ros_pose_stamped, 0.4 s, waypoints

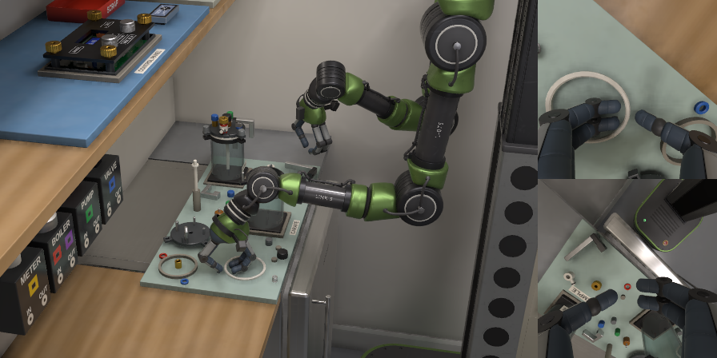R 406 -93 141, 0 0 -100, -74 67 0, 22, tips 0 -20 129, 12 19 131, -12 19 131. L 531 322 18, 7 5 -100, 86 50 9, 17, tips 0 18 130, 12 -16 131, -12 -16 130. Base. Camera 124 1795 1117, 18 -85 -49, -98 -21 0
right_pose: {position: {x: 0.4064, y: -0.0927, z: 0.1409}, orientation: {x: -0.407, y: 0.913, z: -0.001, w: 0.000}}
right_gripper: {position: 0.0222}
right_thumb: {thumb_x: 0.0000, thumb_y: -0.0203, thumb_z: 0.1293}
right_index: {index_x: 0.0115, index_y: 0.0189, index_z: 0.1307}
right_middle: {middle_x: -0.0115, middle_y: 0.0189, middle_z: 0.1307}
left_pose: {position: {x: 0.5312, y: 0.3223, z: 0.0181}, orientation: {x: 0.500, y: 0.865, z: 0.039, w: 0.020}}
left_gripper: {position: 0.0170}
left_thumb: {thumb_x: 0.0000, thumb_y: 0.0179, thumb_z: 0.1299}
left_index: {index_x: 0.0115, index_y: -0.0162, index_z: 0.1306}
left_middle: {middle_x: -0.0115, middle_y: -0.0161, middle_z: 0.1305}
base: {forward: 0.0000, left: 0.0000, turn_left: 0.000}

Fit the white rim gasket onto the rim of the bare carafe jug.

right_pose: {position: {x: 0.4063, y: -0.0931, z: 0.1409}, orientation: {x: -0.407, y: 0.913, z: -0.001, w: 0.000}}
right_gripper: {position: 0.0218}
right_thumb: {thumb_x: 0.0000, thumb_y: -0.0205, thumb_z: 0.1294}
right_index: {index_x: 0.0115, index_y: 0.0188, index_z: 0.1302}
right_middle: {middle_x: -0.0115, middle_y: 0.0188, middle_z: 0.1302}
left_pose: {position: {x: 0.5312, y: 0.3224, z: 0.0166}, orientation: {x: 0.503, y: 0.864, z: 0.036, w: 0.021}}
left_gripper: {position: 0.0089}
left_thumb: {thumb_x: 0.0000, thumb_y: 0.0129, thumb_z: 0.1299}
left_index: {index_x: 0.0115, index_y: -0.0117, index_z: 0.1306}
left_middle: {middle_x: -0.0115, middle_y: -0.0116, middle_z: 0.1305}
base: {forward: -0.0001, left: 0.0001, turn_left: 0.000}
